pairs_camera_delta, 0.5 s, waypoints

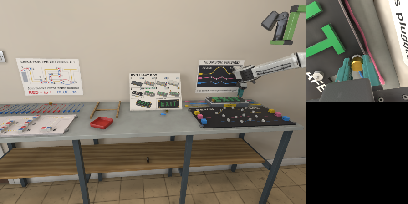R 787 -61 1504, -2 93 36, 14 -35 92, 24. Base. Camera 537, 2 -93 -36

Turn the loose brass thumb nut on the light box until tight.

position x=+0 y=+1 z=-1 rotation rx=-0.9 ry=+60.2 rz=+23.4 grip=-4 | base forward=+0 left=+0 turn_left=+0.0
